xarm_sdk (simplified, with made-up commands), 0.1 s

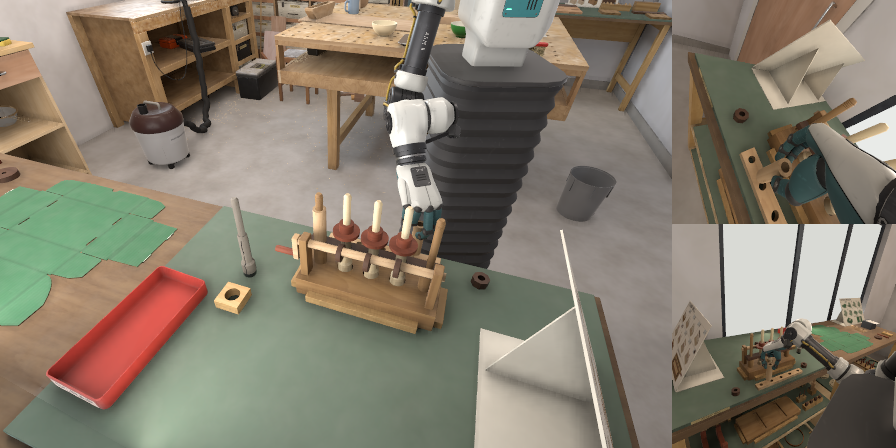R 463 -255 116, 0 0 -100, 96 27 0, 19, tips 15 29 124, 24 62 125, 6 63 125, -10 41 57, -21 40 52. Base. Camera 1037 -431 607, -76 0 -65, -1 100 1
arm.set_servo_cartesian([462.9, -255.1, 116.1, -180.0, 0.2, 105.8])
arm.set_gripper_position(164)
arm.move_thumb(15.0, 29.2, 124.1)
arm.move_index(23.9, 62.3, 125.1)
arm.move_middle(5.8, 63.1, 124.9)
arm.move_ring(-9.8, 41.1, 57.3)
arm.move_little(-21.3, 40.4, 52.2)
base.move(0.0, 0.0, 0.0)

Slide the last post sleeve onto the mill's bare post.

arm.set_servo_cartesian([470.4, -255.9, 160.0, -179.9, 0.2, 105.9])
arm.set_gripper_position(33)
arm.move_thumb(15.4, 37.3, 122.1)
arm.move_index(23.4, 58.8, 124.1)
arm.move_middle(6.1, 59.0, 123.6)
arm.move_ring(-9.9, 41.6, 56.6)
arm.move_little(-21.3, 41.4, 51.3)
